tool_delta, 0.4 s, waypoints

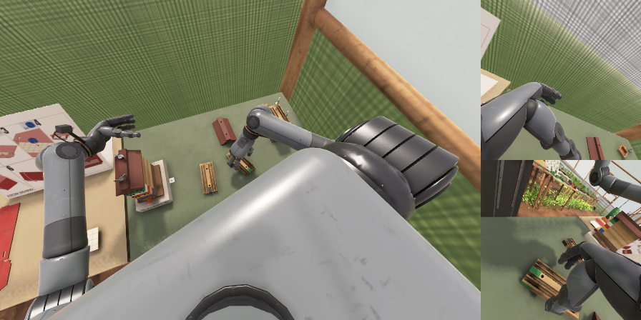R 7 644 297, 0 100 0, -74 0 -68, 71, tips 16 3 124, 28 91 125, 6 91 125, -13 40 66. L -392 481 357, 80 39 45, 56 -25 -79, 96, tips 17 13 122, 29 -106 123, 6 -107 125, -18 -107 121. Base. Camera 692, 0 91 42, 100 0 0

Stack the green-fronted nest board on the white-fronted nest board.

R500499524500500500495t500502500i500498500m500498500r500500500 L500500500 B500500500
